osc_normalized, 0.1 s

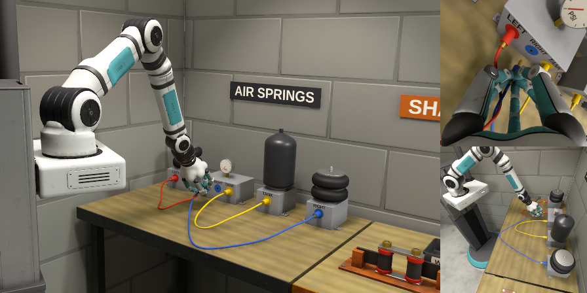R 609 358 68, 54 26 -80, 23 -96 -15, 9, tips 0 -12 144, 11 -4 143, 7 9 143, -6 13 145, -13 -7 145. Base. Camera -171 -1192 591, 47 86 -20, 88 -47 3

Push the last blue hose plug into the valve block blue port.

[0.033, 0.000, -0.018, 0.026, -0.021, -0.025, 1.00, 0.000, 0.000, 0.000, 0.000, 0.000, 0.000, 0.000, 0.000, 0.000, 0.000, 0.000, 0.000, 0.000, 0.000, 0.000, 0.000, 0.000, 0.000]
